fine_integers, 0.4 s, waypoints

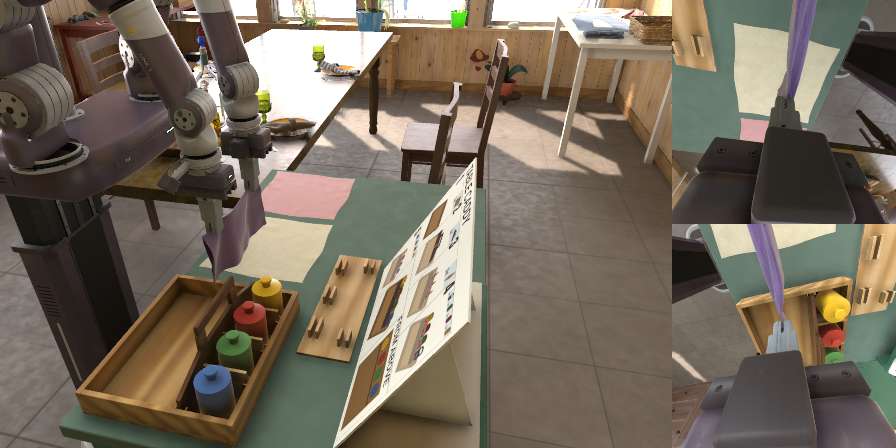R 343 -153 1041, 1 2 -100, 100 -5 1, 2. L 350 23 1042, 1 0 -100, -100 4 -1, 2. Base. Camera 760 -899 1538, -20 83 -52, 97 22 -2
34289,-15268,104060,-22673,-21624,-271,192,35046,2333,104233,-21766,22572,-55,225,0,0,0

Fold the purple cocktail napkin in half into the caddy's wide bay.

33678,-21563,104060,-22935,-21479,-123,0,34657,-4937,104233,-21612,22720,-40,511,-6,0,0
